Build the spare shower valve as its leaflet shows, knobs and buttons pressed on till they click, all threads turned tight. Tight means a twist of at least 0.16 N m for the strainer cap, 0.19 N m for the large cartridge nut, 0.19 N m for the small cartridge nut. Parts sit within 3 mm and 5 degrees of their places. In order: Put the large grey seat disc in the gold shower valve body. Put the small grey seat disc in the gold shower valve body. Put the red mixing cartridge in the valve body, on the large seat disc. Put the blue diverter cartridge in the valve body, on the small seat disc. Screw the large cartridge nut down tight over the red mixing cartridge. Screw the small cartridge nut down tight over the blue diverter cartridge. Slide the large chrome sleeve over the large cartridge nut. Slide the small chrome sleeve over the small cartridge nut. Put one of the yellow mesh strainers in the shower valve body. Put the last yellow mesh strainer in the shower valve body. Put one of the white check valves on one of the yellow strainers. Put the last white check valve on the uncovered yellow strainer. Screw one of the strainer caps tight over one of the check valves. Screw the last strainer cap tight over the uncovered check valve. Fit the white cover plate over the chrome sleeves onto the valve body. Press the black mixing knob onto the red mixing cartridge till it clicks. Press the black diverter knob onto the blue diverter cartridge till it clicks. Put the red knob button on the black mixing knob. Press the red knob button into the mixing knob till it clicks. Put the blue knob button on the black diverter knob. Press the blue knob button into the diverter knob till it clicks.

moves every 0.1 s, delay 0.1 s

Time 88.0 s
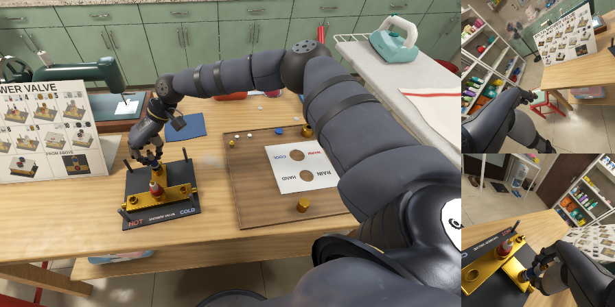C550 R443629351500600500411500454015t515531625i524562626m506561626r489543556l478542551e536557347 L370575227500600500565500424096t515512623i521394624m504394625r487393622l472396602e394585154 E470550

R500512500
R500507500
hold
hold
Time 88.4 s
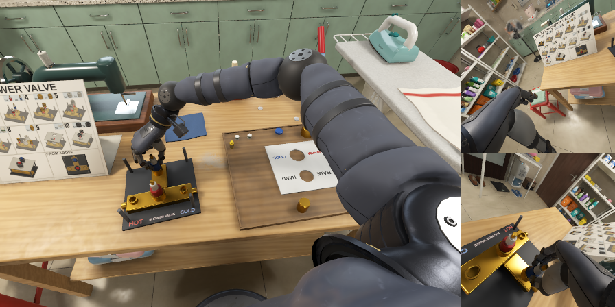C550 R443634351500600500411500454015t515531625i524562626m506561626r489543556l478542551e536560347 L370575227500600500565500424096t515512623i521394624m504394625r487393622l472396602e394585154 E470550

hold
R500501500t500506498i500496499m500497499
Rt499500500i500499500m500499500
Rt500499500i500502500m500502500
Rt500498500i499503500m500503500
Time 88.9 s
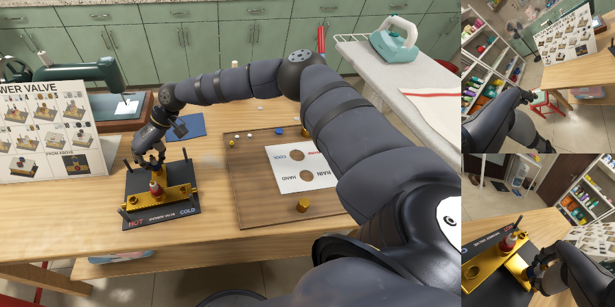C550 R443634351500600500411500454017t515530625i524562626m506562626r489543556l478542551e536561347 L370575227500600500565500424096t515512623i521394624m504394625r487393622l472396602e394585154 E470550

Rt500497500i500504500m500504500
Rt500494500i500506500m500507500r500499502l500499501
Rt500496500i500504500m500505500r500500504l501497503
Rr500499504l500499504
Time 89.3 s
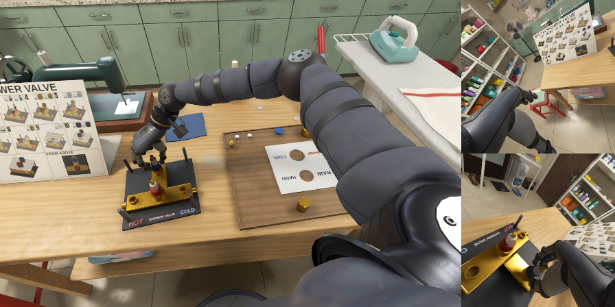C550 R443634351500600500411500454028t515525625i524568626m506568626r490542557l478541551e536561347 L370575227500600500565500424096t515512623i521394624m504394625r487393622l472396602e394585154 E470550

Rl500499503
Rr501497504l500501504
R500499500t500497500i500503500m500503500r501498504l501499504
R500490500t500489500i500511500m500511500r500499505l501499504
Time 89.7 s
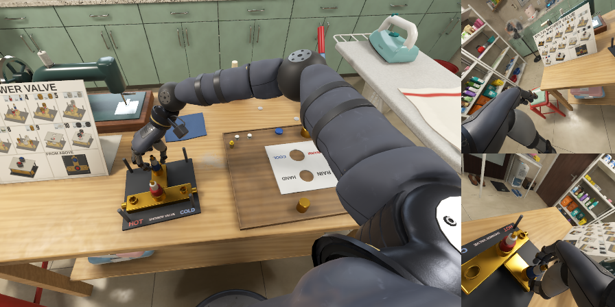C550 R443634351500600500411500454030t515524625i524569626m506569626r490540562l478540556e536561347 L370575227500600500565500424096t515512623i521394624m504394625r487393622l472396602e394585154 E470550

R501478500t501488500i500511500m500511500r500500502e504485501
R501467500500502500500r500500501e505478501
R505463501500504500500e510477501
R522473508500505500500t500499500r500500501e526481501
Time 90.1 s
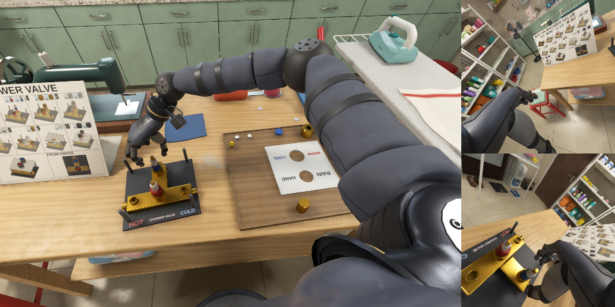C550 R443625351500600500410500456053t515513625i524580626m506581626r490540565l479539559e537556347 L370576227500600500565500424096t515512623i521394624m504394625r487393622l472396602e395585154 E470550

R539487514500504500500e538490501
R548498518499504500500e545496499
R551505519499504500500
R550507518500504500500
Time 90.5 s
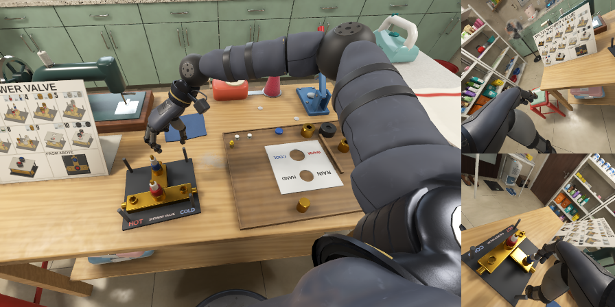C550 R460619357500600500408500462054t515512625i524581626m506581626r490540566l479539560e552549348 L370575227500600500565500424096t515512623i521394624m504394625r487393622l472396602e394585154 E470550

R549507518500504500500
R549507518500505499500e538503491
R550507519500505499500e537503489
R549506518500504500500e534503488
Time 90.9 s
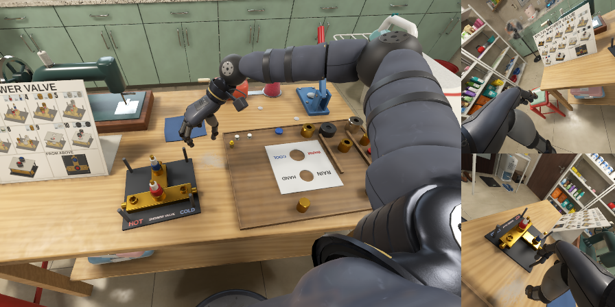C550 R482622365500600501405500468054t515512625i524581626m506581626r490540566l479539560e571552344 L370575227500600500565500424096t515512623i521394624m504394625r487393622l472396602e394585154 E470550

R550508518499504500500
R549507519500504500500
R549507518500504499500
R550507518500504499500e524503486
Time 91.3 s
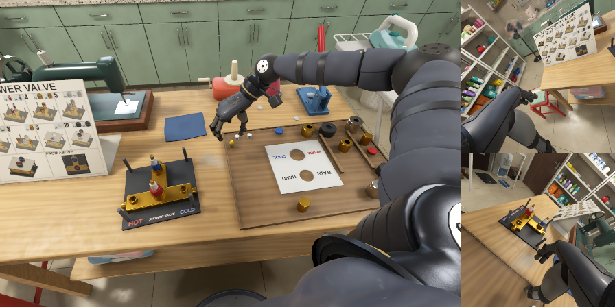C550 R503625373499600500403499474054t515512625i524581626m506581626r490540566l479539560e586554338 L370575227500600500565500424096t515512623i521394624m504394625r487393622l472396602e394585155 E470550

R549507519500505500500e522502486
R549507519500505500500e520504487
R550508518500504499500e517505488
R549507518500504500500e514504490
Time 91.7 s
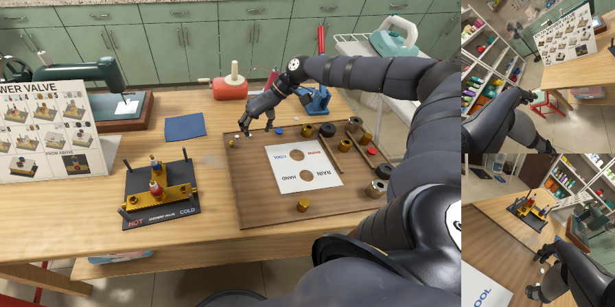C550 R525628381500600500402500481054t515512625i524581626m506581626r490540566l479539560e596556332 L370575227500600500565500424096t515512623i521394624m504394625r487393622l472396602e394585154 E470550

R549507518500504500500e511503491
R549507518500504499500
R549507518500505499500
R549507519500505500500
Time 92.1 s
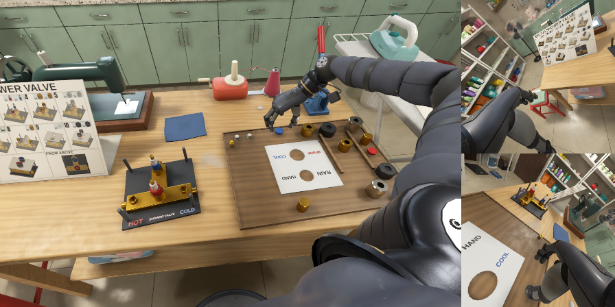C550 R547631389500600500401500487054t515512625i524581626m506581626r490540566l479539560e601558328 L370575227500600500565500424096t515512623i521394624m504394625r487393622l472396602e394585155 E470550

R549506519500504500500
R544506516500504499500
R537506514500504499500
R528504511e492503505
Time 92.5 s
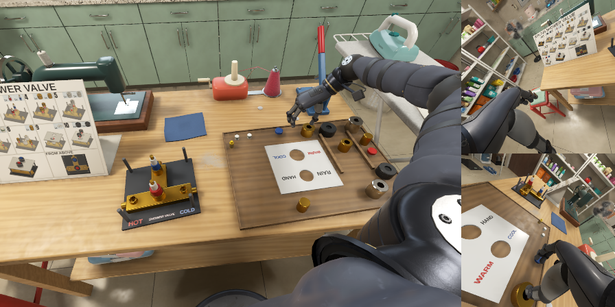C550 R567634396500600500400500494054t515512625i524581626m506581626r490540566l479539560e601561328 L370575227500600500565500424096t515512623i521394624m504394625r487393622l472396602e394585154 E470550

R519502507500501500500e492500507
R509501504e495500503
hold
hold
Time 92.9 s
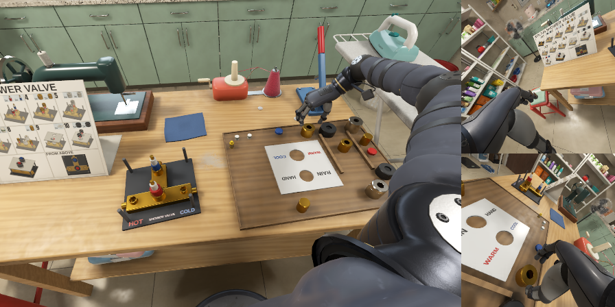C550 R574635399499600500400499496054t515512625i524581626m506581626r490540566l479539560e598562330 L370575227500600500565500424096t515512623i521394624m504394625r487393622l472396602e394585154 E470550

hold
hold
R500505500
R500511500
R500513500
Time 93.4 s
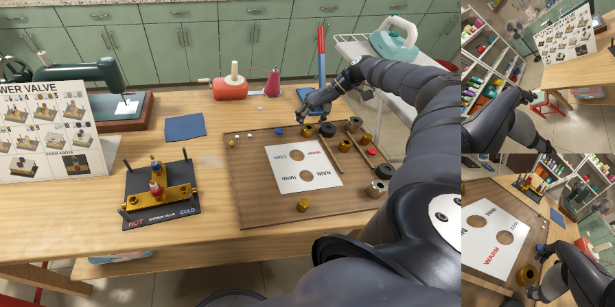C550 R574636399500600500400500496054t515512625i524581626m506581626r490540566l479539560e598562331 L370575227500600500565500424096t515512623i521394624m504394625r487393622l472396602e394585154 E470550

R500513500
R500511500e498510500
R500507500
hold
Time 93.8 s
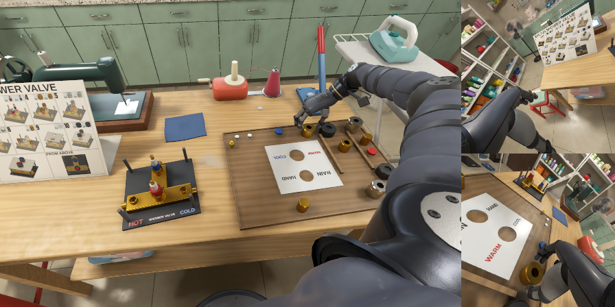C550 R574641399500600500400500496054t515512625i524581626m506581626r490540566l479539560e596566331 L370575227500600500565500424096t515512623i521394624m504394625r487393622l472396602e394585154 E470550

R500501500
hold
hold
Rt500504500i500496500m500495500
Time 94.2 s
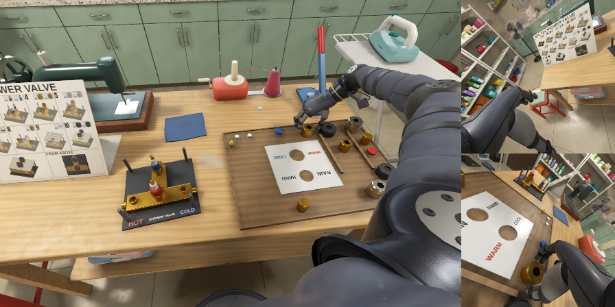C550 R574642399500600500400500496054t515512625i524581626m506581626r490540566l479539560e596567331 L370575227500600500565500424096t515512623i521394624m504394625r487393622l472396602e394585154 E470550

R500501500t500505500i500495500m500494500
Rt500505500i500495500m500494500
Rt500505500i500494500m500494500
Rt500505500i500494500m500494500
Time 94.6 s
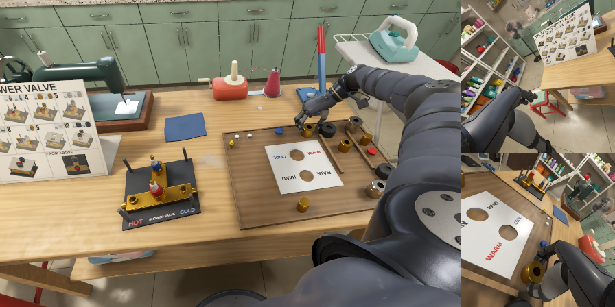C550 R574643399500600500400500496044t515517625i524575626m506575626r490540566l479539560e596567331 L370575227500600500565500424096t515512623i521394624m504394625r487393622l472396602e394585154 E470550

Rt500499500i500494500m500499500
Rt500505499i500497499m500496498r500500499
Rt501515497i499494498m500493497r500500497l500501498
Rt502525494i499491497m500490496l501500497
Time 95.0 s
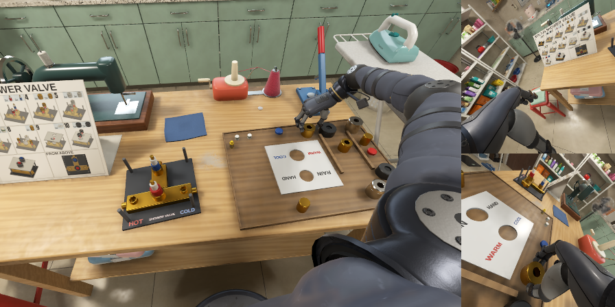C550 R574643399500600500400500496041t515516625i524572626m506572625r490540566l479539559e596567332 L370575227500600500565500424096t515512623i521394624m504394625r487393622l472396602e394585154 E470550

Rt502525494i499490498m500489497r500500497l501500497
Ri499488497m500488496r500500497l501501498
Rr500500497l501500498
R500498499r500500497l500500498
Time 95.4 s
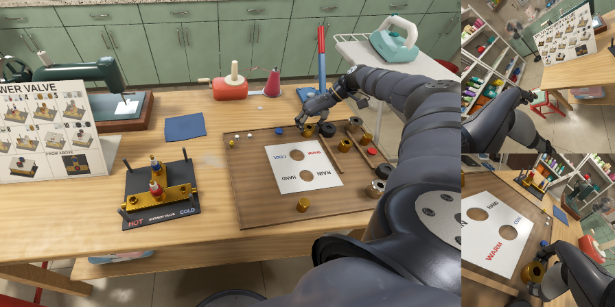C550 R574643399500600500400500496038t516519624i524572625m506572625r490540562l479540556e596567331 L370575227500600500565500424096t515512623i521394624m504394625r487393622l472396602e394585154 E470550

R499493499500498500500r500500497l500500498
R496486498500496500500
R482481490500491500500i498488498r500501498l500501498
R466479481500488500500
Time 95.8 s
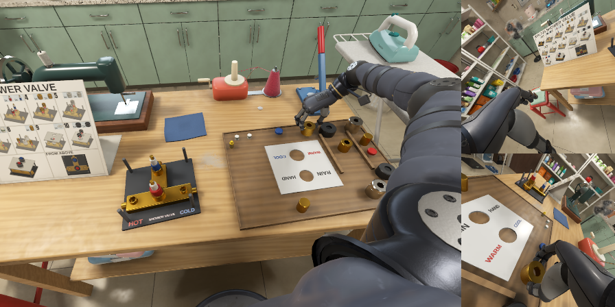C550 R572639398500600500400500491038t516519624i524572625m506572625r491540559l479540554e596565331 L370575227500600500565500424096t515512623i521394624m504394625r487393622l472396602e394585154 E470550

R456482475500486500500
R453486473500486500500r499501499l500501499
R452489473500486500500e501493500
R452490474500486500500e496494504
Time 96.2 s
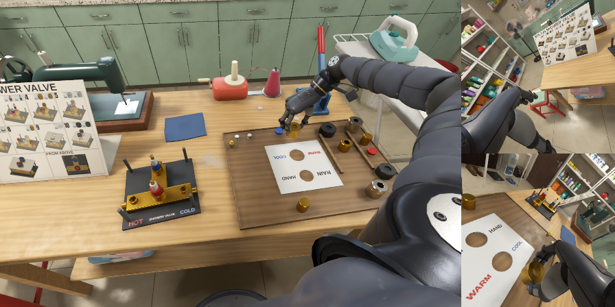C550 R553632388500600500404500471038t516519624i524572626m506572625r490541557l478541552e601562328 L370575227500600500565500424096t515512623i521394624m504394625r487393622l472396602e394585155 E470550

R452490473499486500500r500501499l500500499e493495506
R452490473499486501500e490498508
R452490473500486501500e487496511
R452490473500486500500
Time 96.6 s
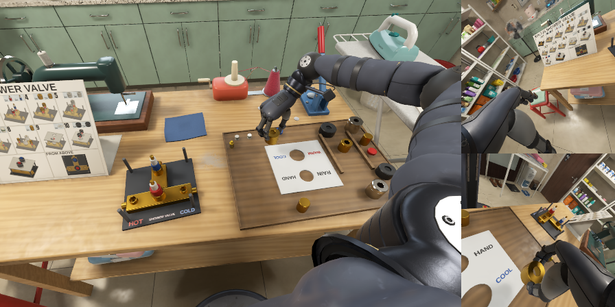C550 R532628376500600500413500451038t516519624i524572626m506572625r490542556l478541551e598559330 L370575227500600500565500424096t515512623i521394624m504394625r487393622l472396602e394585154 E470550

R452490473499487500500
R452490473499487500500
R452490474500488500500
R452490474500490501500e473495516
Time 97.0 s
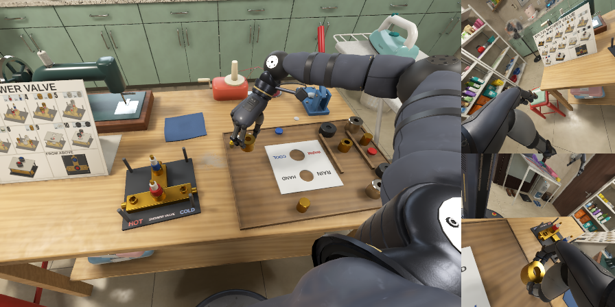C550 R511623364501600500425501434038t516519624i524572626m506572625r490542556l478541551e589558336 L370575227500600500565500424096t515512623i521394624m504394625r487393622l472396602e394585154 E470550

R452489473500491501500e469494515
R453489473500490500500e467495514
R453490473500489500500e461495514
R452490473500487501500
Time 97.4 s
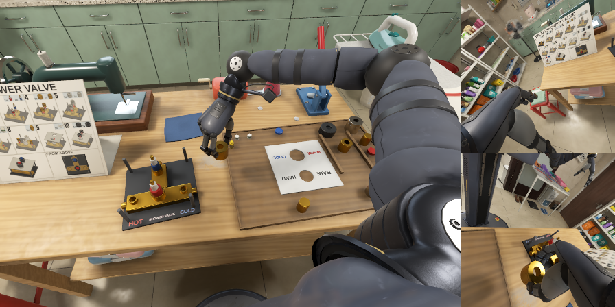C550 R490619353501600500435501424038t516519624i524572626m506572625r490542556l478541551e576556343 L370575227500600500565500424096t515512623i521394624m504394625r487393622l472396602e394585154 E470550

R452490473500486501500
R452490474499486500500e451498508
R452491474500486500500e448496505
R453491474500486500500e449497501
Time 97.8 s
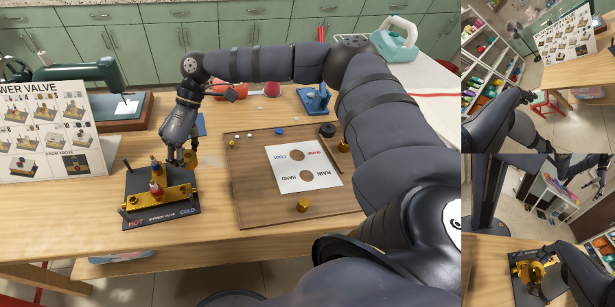C550 R469615341500600500453500412038t516519624i524572626m506572625r490542556l478541551e556555347 L370575227500600500565500424096t515512623i521394624m504394625r487393622l472396602e394585154 E470550

R457494475500487501500e451498498
R463497479500487501500
R473500485500488500500
R482501490500490500500
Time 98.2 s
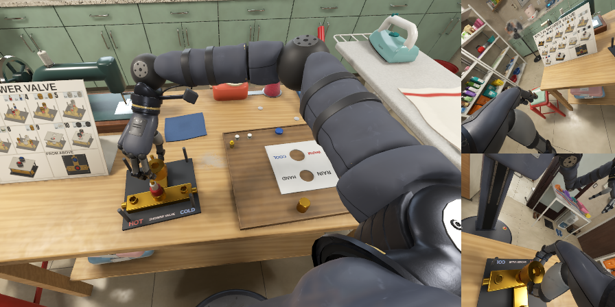C550 R452613331500600500472500404038t516519624i524572626m506572625r490542556l478541551e534554347 L370575227500600500565500424096t515512623i521394624m504394625r487393622l472396602e394585155 E470550

R491501495
hold
hold
hold
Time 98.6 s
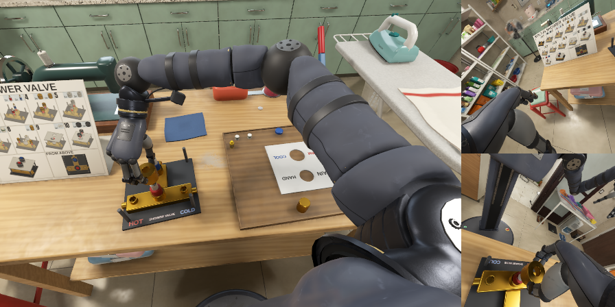C550 R448613329500600500478500402038t516519624i524572626m506572625r490542556l478541551e527556345 L370575227500600500565500424096t515512623i521394624m504394625r487393622l472396602e394585154 E470550

hold
hold
R501504500
R501509499
R501513499
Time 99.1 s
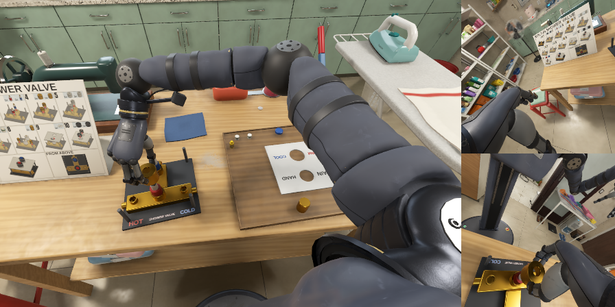C550 R448615329500600500478500402038t516519624i524572626m506572625r490542556l478541551e527556346 L370575227500600500565500424096t515512623i521394624m504394625r487393622l472396602e394585155 E470550

R501515500
R500517500e498505500
R500517500 Le501499499
R500516500e499508499
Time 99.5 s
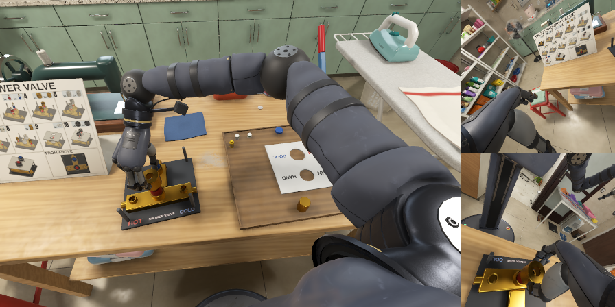C550 R448621329500600500478500402038t516519624i524572626m506572625r490542556l478541551e527558345 L370574227500600500565500424096t515512623i521394624m504394625r487393622l472396602e394584155 E470550

R500517500
R501518500
R500515500
R500511500
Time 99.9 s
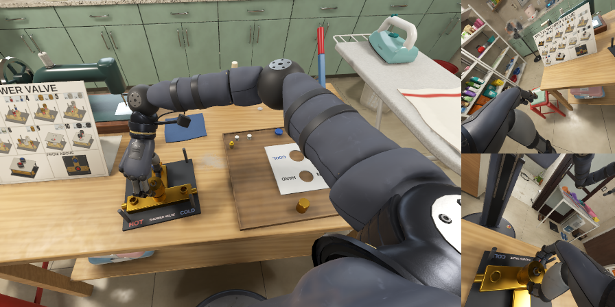C550 R448630329500600500478500402038t516519624i524572626m506572625r490542556l478541551e526564345 L370576227500600500565500424096t515512623i521394624m504394625r487393622l472396602e395585154 E470550

R500506500
R500502500
hold
hold
R501500501500509500500t502526494i498486497r500501499
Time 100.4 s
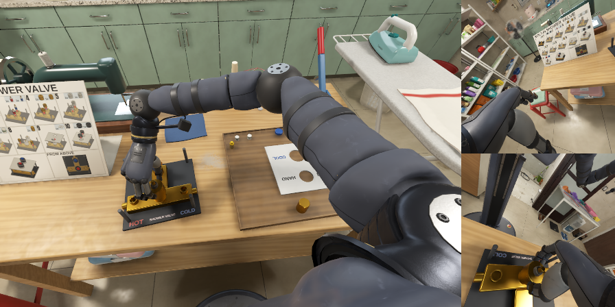C550 R448633329500600500478500402038t516519624i524572626m506572625r490542556l478541551e525566345 L370576227500600500565500424096t515512623i521394624m504394625r487393622l472396602e395585154 E470550

R501500501500521500500t502526493i498486496m500487496e518495506
R501500501501535500500 Le498501501
R501500501501545500500t503526493
R501500501500545501500
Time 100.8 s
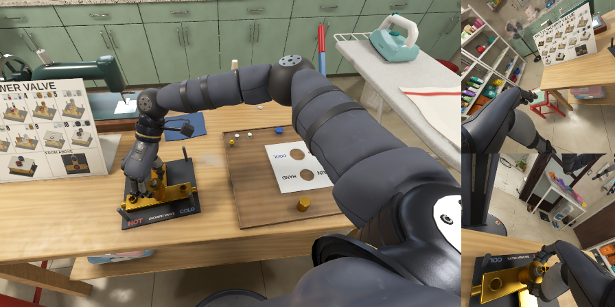C550 R448631329500600500450501413038t515519624i524572625m506572625r490543556l478541551e533562347 L370575227500600500565500424096t515512623i521394624m504394625r487393622l472396602e394584155 E470550

R500500500500541501500e519474502
R500500500500535500500e504462499
R500500500500525500500
R500500500500516500500e492472496
